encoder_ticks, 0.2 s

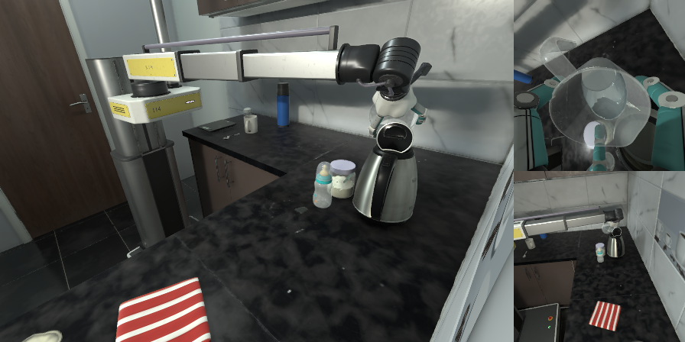R joints -2 237 243 52 -94 60, 946 224 266, -10 78 -62, 52 -49 -70, 109, tips 0 -62 147, 54 31 147, -54 32 147. Torso joints 819. Camera 1092 -535 462, -59 67 -45, 77 64 -6
2026,237,243,2636,978,2726,109,0,-62,147,54,31,147,-54,32,147,819

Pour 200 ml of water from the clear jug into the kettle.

2024,242,249,2641,995,2762,94,0,-40,147,19,9,142,-19,12,143,819
